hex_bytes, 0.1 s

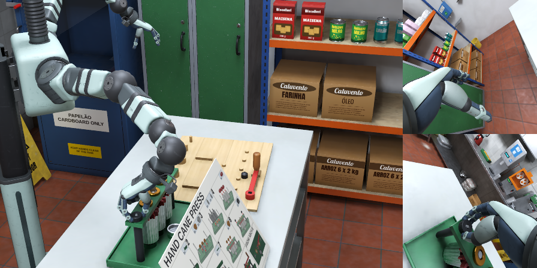R -186 852 1178, -1 100 -1, -100 -1 -4, 19, tips 4 22 103, 22 51 105, 4 56 105, -8 36 47. L -244 766 2237, 0 100 0, -93 0 -36, 81, tips 13 10 103, 18 -89 104, 3 -89 105, -11 -90 102. Base. Camera 1013, -1 47 88, 100 3 0

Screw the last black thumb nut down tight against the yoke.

800800800800800800F2279373188E80E86783380387183F8008008007FC801801800800800000800800800800800800800800800800800800800800800
